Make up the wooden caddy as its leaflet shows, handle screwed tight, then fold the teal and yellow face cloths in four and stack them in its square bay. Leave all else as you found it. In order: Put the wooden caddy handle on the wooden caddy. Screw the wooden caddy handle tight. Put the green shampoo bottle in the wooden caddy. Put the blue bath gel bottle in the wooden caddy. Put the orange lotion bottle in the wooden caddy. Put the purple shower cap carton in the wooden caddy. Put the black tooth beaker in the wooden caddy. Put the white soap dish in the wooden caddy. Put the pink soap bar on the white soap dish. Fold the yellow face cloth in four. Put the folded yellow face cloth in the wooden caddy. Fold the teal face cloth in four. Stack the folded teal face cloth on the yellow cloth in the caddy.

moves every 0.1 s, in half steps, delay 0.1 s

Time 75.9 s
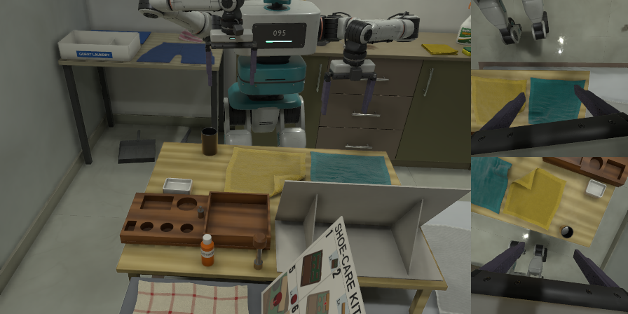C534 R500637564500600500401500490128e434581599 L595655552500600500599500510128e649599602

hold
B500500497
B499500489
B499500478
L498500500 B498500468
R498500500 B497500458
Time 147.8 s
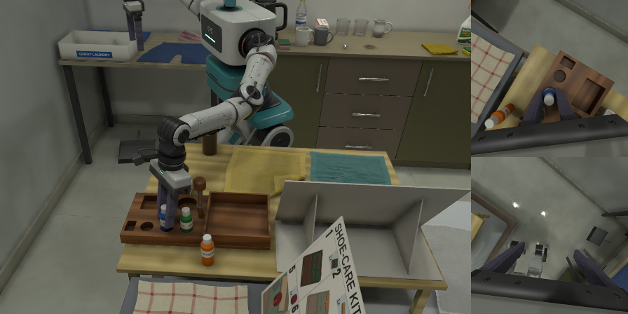C534 R403637656500600500458500591128e414581730 L458686449486599490441500580031e511629516

L500500500
hold
hold
L500500500500500500510
hold
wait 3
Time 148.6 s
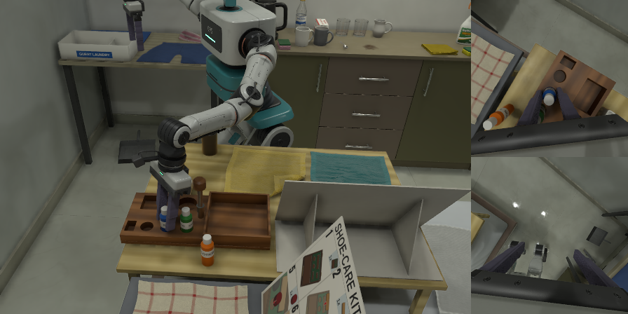C534 R403637656500600500458500591128e414581730 L458686449486599490441500580041e511629516

hold
L500490500
L500468500
L500442500
L502420500
L514422490498494502508
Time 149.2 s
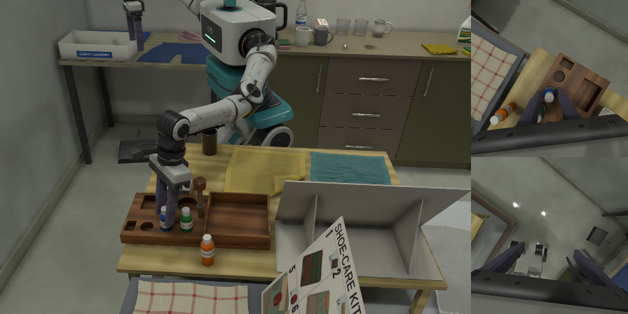C534 R403637656500600500458500591128e414581730 L458679449486598489441500580041e511626516

L534442470496482504500
L554468456494474506500
L562490448492470508500
L566502446492466508500
L566506444492466506500
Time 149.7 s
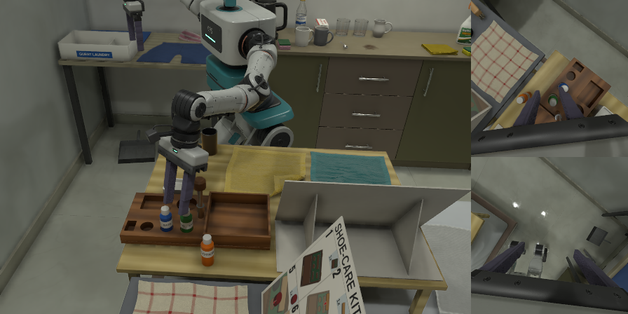C534 R403637656500600500458500591128e414581730 L471666439484597481425501566049e518620514

L564506446490468506500
L560508450490468506500
L548516462492474506500
L526528478496484504500
L510526490498492502500
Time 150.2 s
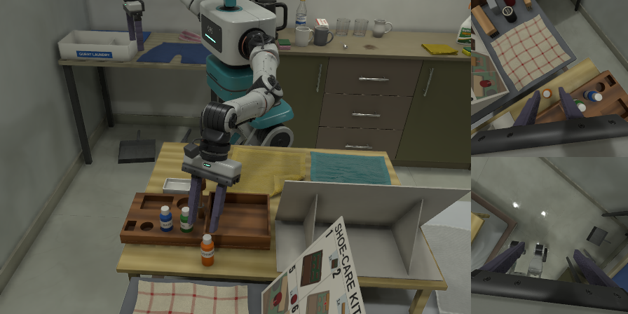C534 R403637656500600500458500591128e414581730 L486669426486594470409500542049e526622514

L502512498
hold
hold
hold
L498522500500498498500
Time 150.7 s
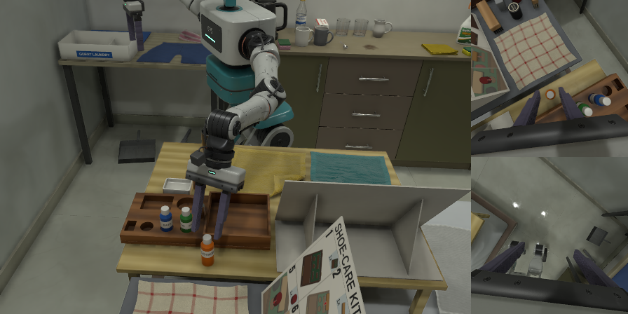C534 R403637656500600500458500591128e414581730 L487672426486594469408499540049e527623514

L498544500
L500556500
L500558500
L500554500498500500500
L500542500
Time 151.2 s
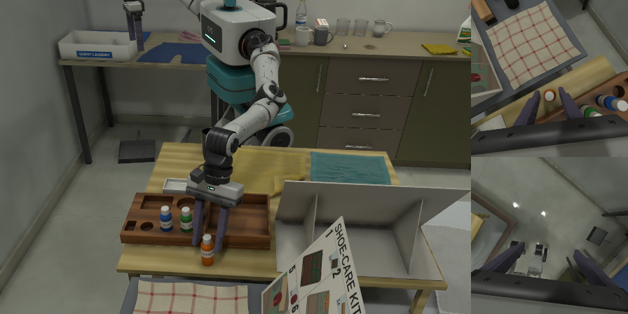C534 R403637656500600500458500591128e414581730 L487686426487594468408500539049e528629515

L500522500
L500506500
hold
L500500500500500500479
hold
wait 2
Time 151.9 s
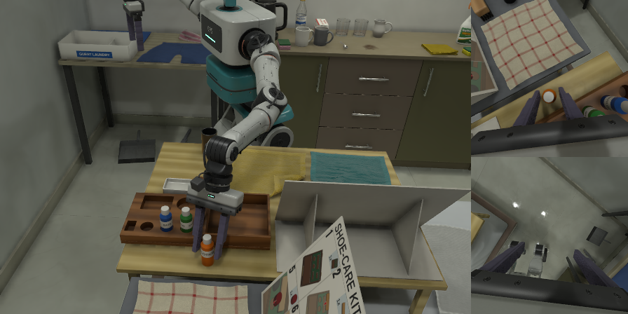C534 R403637656500600500458500591128e414581730 L487689426487594468408500539049e528630515

hold
hold
L500496500
L500478500
L496458500
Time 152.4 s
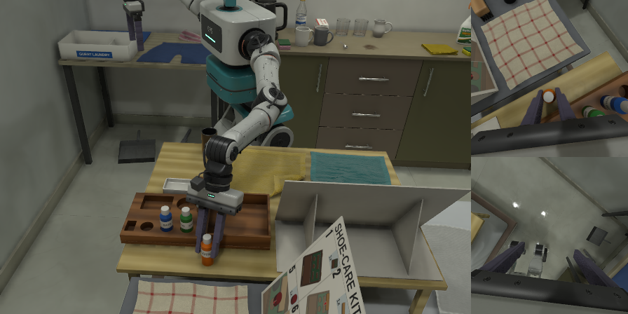C534 R403637656500600500458500591128e414581730 L487687426487594468408500539031e528629515

L478442506500504500500
L456438514500510500500
L428460520500516500500
L410486524500520500500
L400498528500522500500
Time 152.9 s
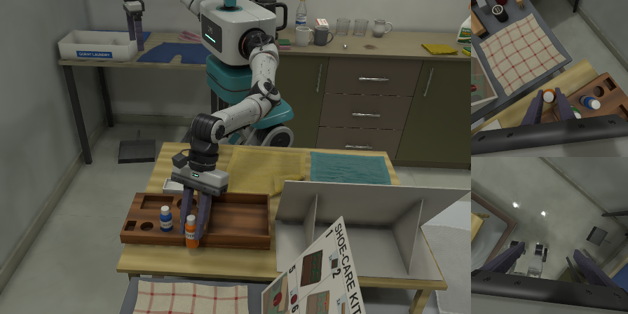C534 R403637656500600500458500591128e414581730 L472676430483594470413500550031e519625515

L404500528500524500500
L412500532500530500500
L426500536500534500500
L448500536500534500500
L466500534500534500500
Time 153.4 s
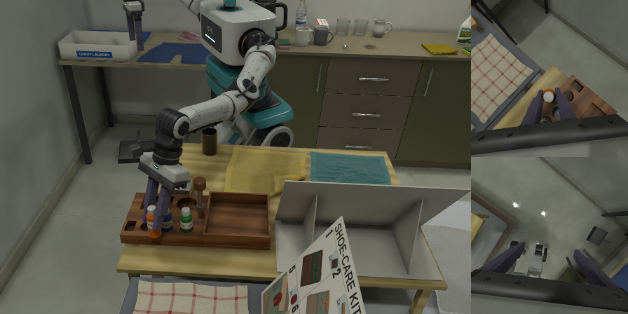C534 R403637656500600500458500591128e414581730 L450676439476594476431501573031e507624517

L478500534500536500500e506516498
L484500534500536500500
L486500532500532500500
L486502528502530500500
L490512520502522500500
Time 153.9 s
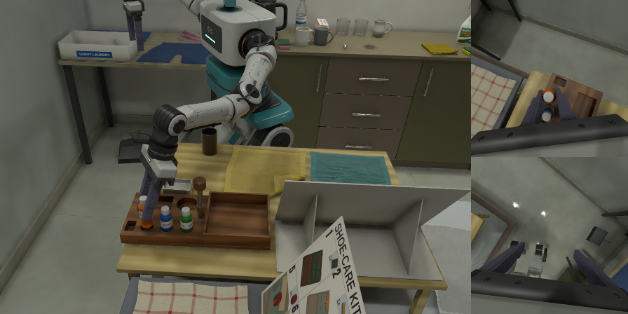C534 R403637656500600500458500591128e414581730 L445676447470594485458501591031e509627516

L494520512500512502500
L500514506
L500504502
L500500500502500500500
hold
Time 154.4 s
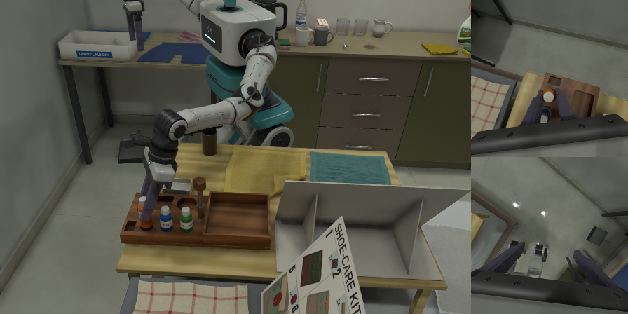C534 R403637656500600500458500591128e414581730 L444679449468594487463500593031e510629516

hold
L498502502
L498506502
L500510502
L500512500
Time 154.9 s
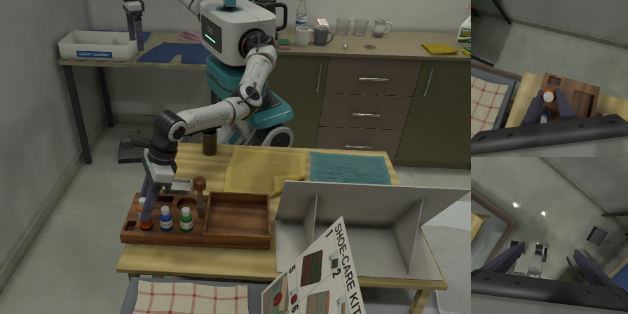C534 R403637656500600500458500591128e414581730 L444680450468594488463500593031e510629517

L500516500498500500500
L500520500
L502520500
L500518500
L500510500
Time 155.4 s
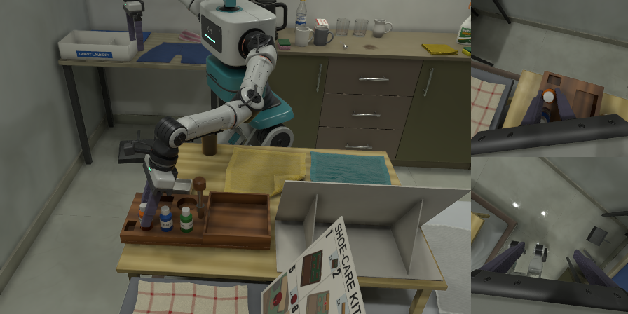C534 R403637656500600500458500591128e414581730 L444685450469594487463501593031e512631517

hold
L500500500
hold
L500500500500500500510
hold
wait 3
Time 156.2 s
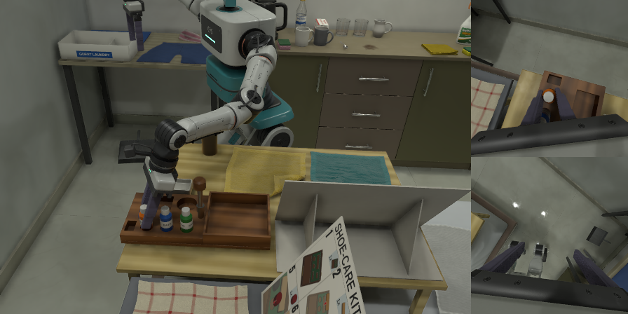C534 R403637656500600500458500591128e414581730 L444686449468594487463501593036e512632517

hold
L500496500
L500478500
L500456500
L500430500
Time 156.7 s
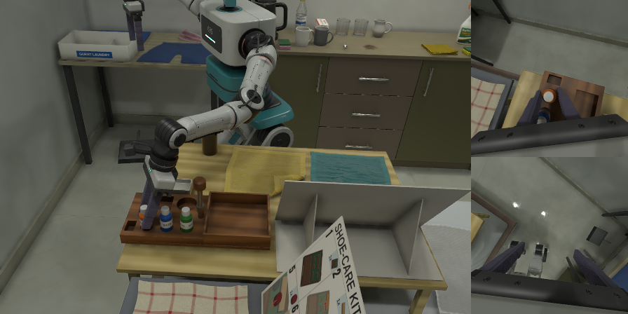C534 R403637656500600500458500591128e414581730 L444682449468594487463501593041e511630516

L500410500
L500400500500502500500
L504400502500504500497
L524414504502508500500
L552434508500510498500
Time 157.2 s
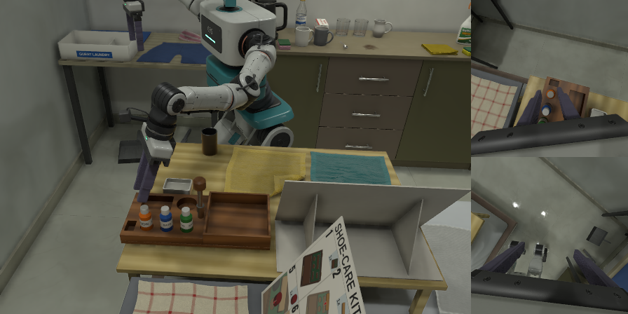C534 R403637656500600500458500591128e414581730 L445657450468594488466500594041e508617516

L578466512500508500500
L596496516502508500500
L604508516502508500500
L602508518502508500500
L602508518502510500500
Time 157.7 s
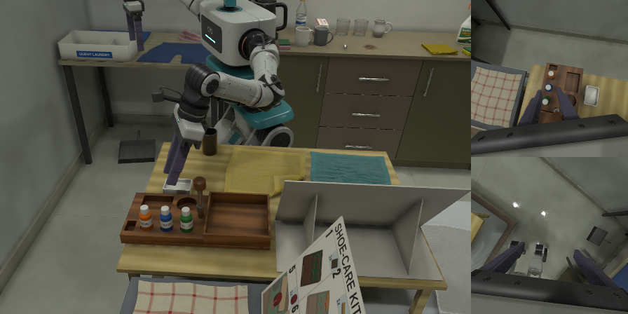C534 R403637656500600500458500591128e414581730 L466651453467594490472501596038e529621514

L604508518502510500500
L604506518502508500500
L602504518502508500500
L600506518502508500500
L600506518500508500500
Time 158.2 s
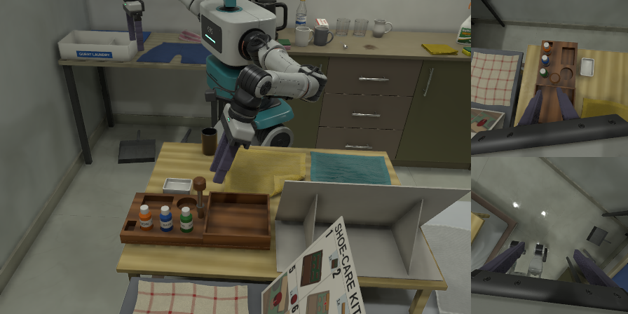C534 R403637656500600500458500591128e414581730 L497653459467594493481500598038e564610523

L602506518500508500500
L602506518502508500500
L602506516502508500500
L602506516502508500500
L602506516500508500500
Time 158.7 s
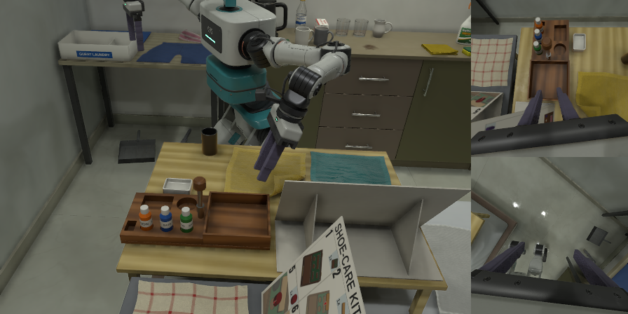C534 R403637656500600500458500591128e414581730 L526655464466594496488500599038e579601536

L602506516500508498500
L602506518502508498500
L602508518502508498500
L602508516500508498500
L602506516500508500500
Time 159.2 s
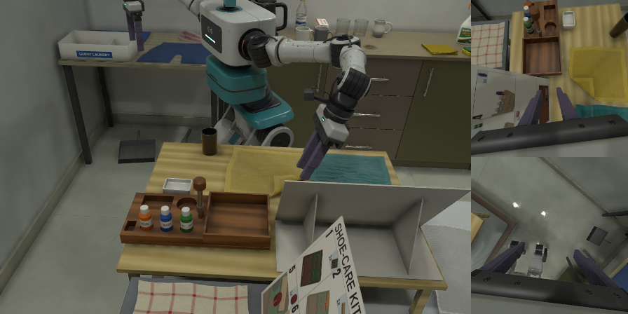C534 R403637656500600500458500591128e414581730 L554656469466594499496500600038e587600545

L602506516500508500500
L602508516500508498500
L598522516500510498500
L588538514502510498500
L564560510502510498500
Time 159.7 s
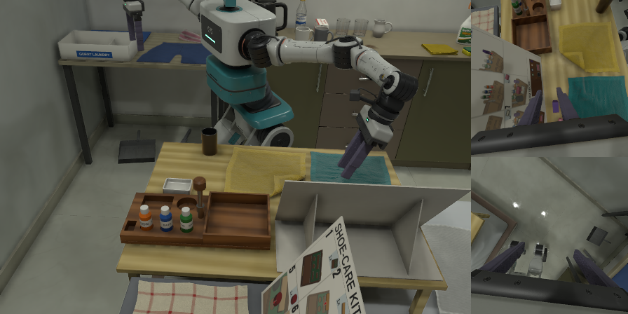C534 R403637656500600500458500591128e414581730 L582660473465594501505500600038e587604544

L540576506500508498500
L520566504500506498500
L506546500
L500524498
hold
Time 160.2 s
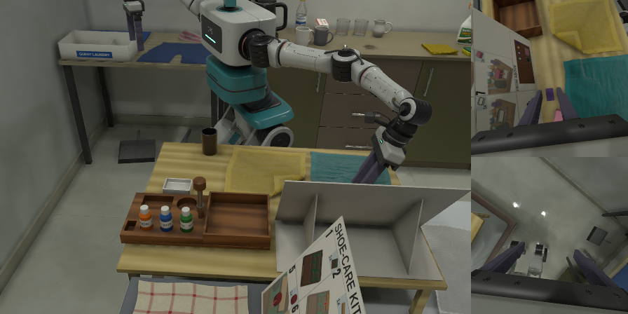C534 R403637656500600500458500591128e414581730 L590676475466594504510500599038e587611543

hold
hold
L502518502
L504538502498502500500
L504542500
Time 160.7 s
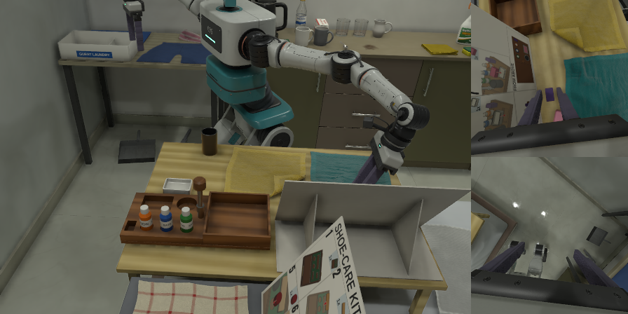C534 R403637656500600500458500591128e414581730 L590681475466594504511500599038e588612543

L502534500
L500520498
hold
L500500500
L500500500500500500482
L500500500
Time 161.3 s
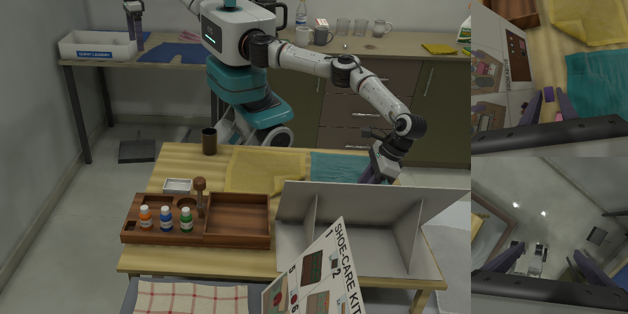C534 R403637656500600500458500591128e414581730 L591686475466594503511500599038e588615543

hold
hold
hold
hold
L500496500e502506504
L500478500
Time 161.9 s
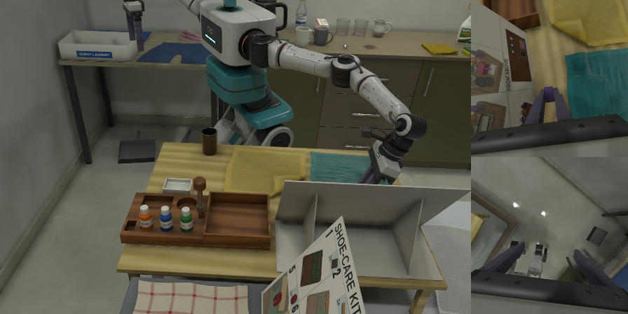C534 R403637656500600500458500591128e414581730 L591685475466594503511500599021e588615543

L500456500
L496428502
L488410504
L468410508
L444422512
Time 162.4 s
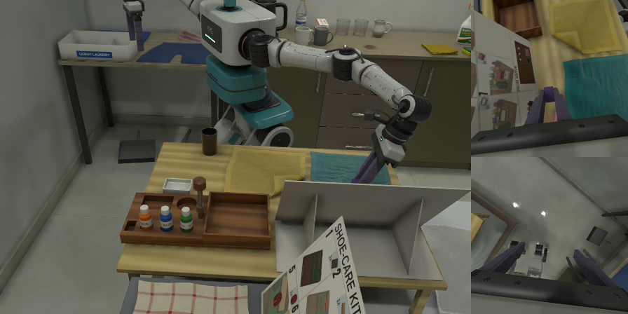C534 R403637656500600500458500591128e414581730 L589668475466594503511500599021e589606545

L422446516
L406468518
L398486520
L396494522
L396496522500498502500e506500510
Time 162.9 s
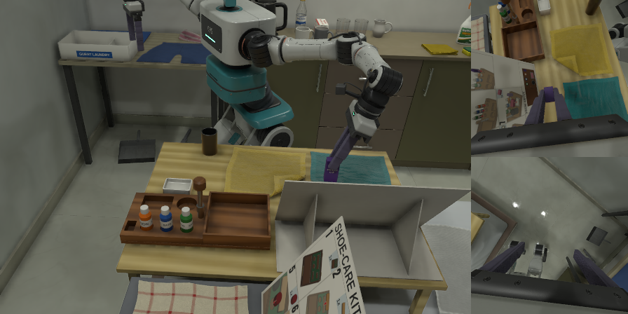C534 R403637656500600500458500591128e414581730 L568657479467594503511500599021e592600552

L396498520500494502500
L396496518500484502500
L398496518502476502500
L398496518500470502500
L396496516500466502500
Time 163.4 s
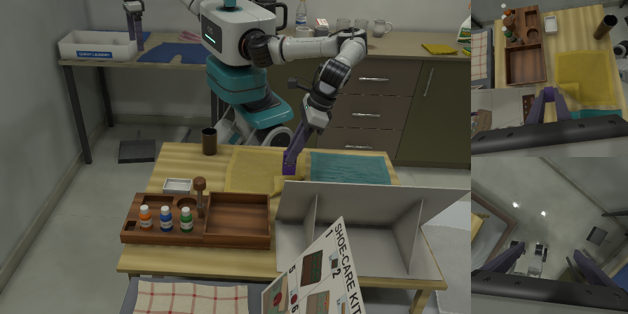C534 R403637656500600500458500591128e414581730 L536656485467594499497500600021e591596554

L398496512500466502500
L396498504500466502500
L396496494500464502500e464490456
L398496486500464502500
L400496476500464502500
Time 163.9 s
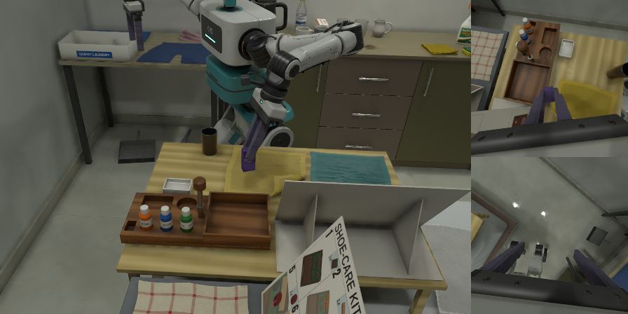C534 R403637656500600500458500591128e414581730 L507655486469594487464501593021e582591543

L402496466500464502500
L404496458500466502500
L410496456500468502500
L432496464498474502500e438568442
L452496474498482502500e450582456
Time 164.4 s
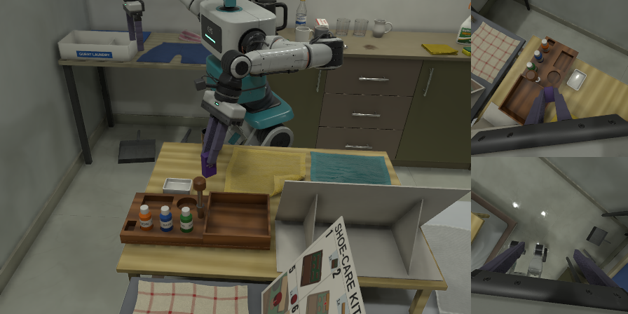C534 R403637656500600500458500591128e414581730 L483654477474594479439500579021e566598527

L462496476498486502500e438610460
L464498476498486500500e422628466
L460500476500484500500e406604476
L444496470500480500500e388566482
L428496464498476500500e378538488
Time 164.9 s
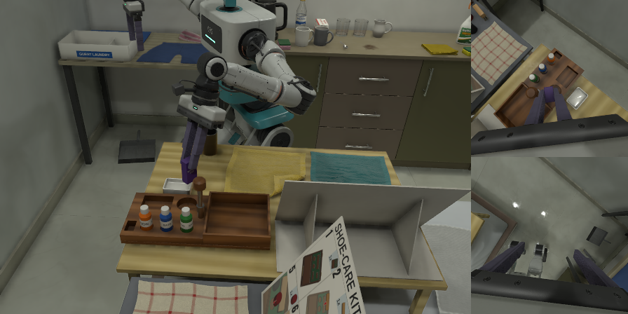C534 R403636656500600500458500591128e414581730 L470654469477594475425499566021e539630516

L416496458498472500500
L410496454498468500500
L410498452496466500500e388466508
L412504452496464500500e392452516
L424520456496464500500e404456524
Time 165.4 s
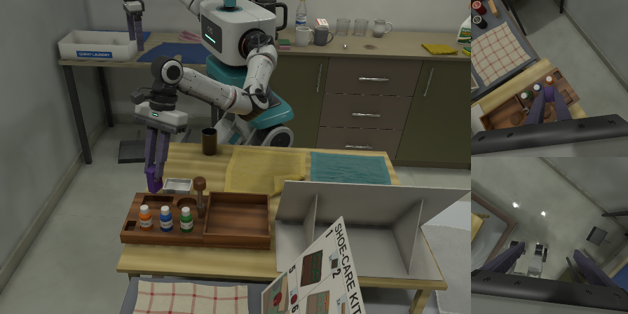C534 R403637656500600500458500591128e414581730 L447654457486595470409500541021e506625517

L438540464496464500500e418466530
L460562472496466502500
L478578480496468502500
L490574486496476502500
L498554492498484502500
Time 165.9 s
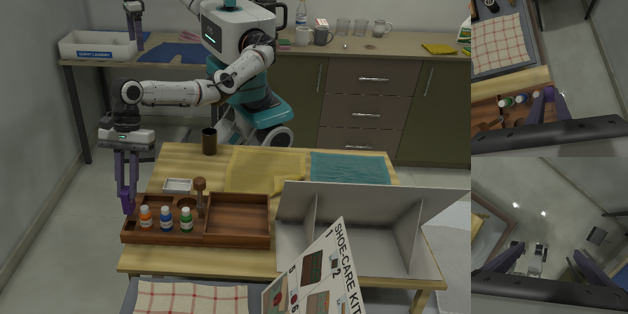C534 R403637656500600500458500591128e414581730 L434670451497594467401501510021e489623524

L502530496498490500500
hold
hold
hold
L500504498500500502500
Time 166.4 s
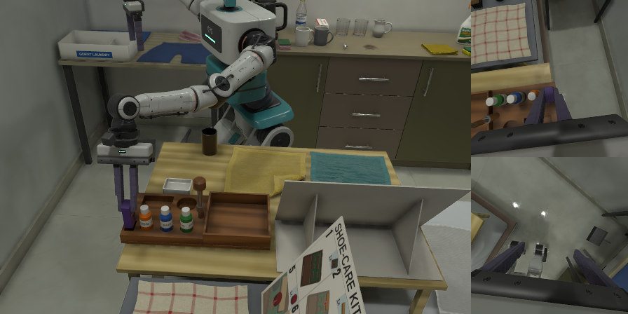C534 R403637656500600500458500591128e414581730 L434675450499594465400501504021e489624524

L500510498
L500512498
L500514500
L500518500
L500520500
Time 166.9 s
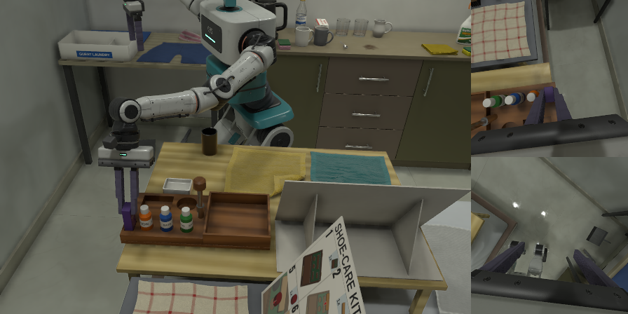C534 R403637656500600500458500591128e414581730 L434678450498594465400500504021e490626524

L500520500
L500518500
hold
L500502500
hold
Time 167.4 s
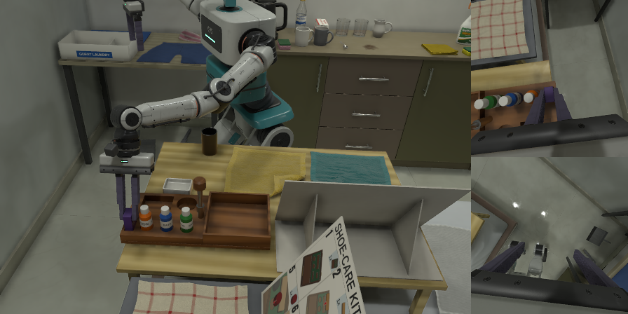C534 R403637656500600500458500591128e414581730 L434683450498594465400500504021e490628524

hold
L500500500500500500506
hold
hold
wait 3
L500488500
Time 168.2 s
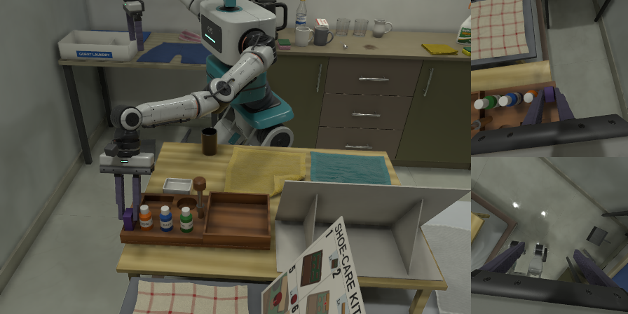C534 R403637656500600500458500591128e414581730 L434683450498594465400500504027e490628524

L500466500
L500442500502502500500
L502420504504504500500
L506424518504504498540
L518450538504504498540
